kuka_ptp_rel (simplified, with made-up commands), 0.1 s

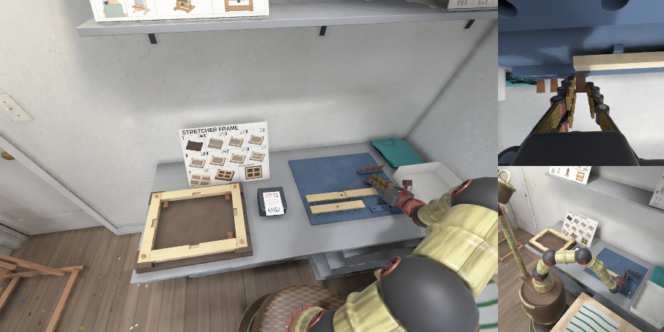R joints 54 29 37 82 103 56 33, 631 -435 858, 92 12 -38, -13 99 1, 19. Torso joints 126. Base. Camera 55 185 1616, 66 0 -75, -1 -100 0

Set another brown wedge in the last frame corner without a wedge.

PTP_REL {A1 0.00, A2 -1.35, A3 -0.49, A4 0.81, A5 -0.65, A6 -0.23, A7 1.17}
GRIP(0.0)
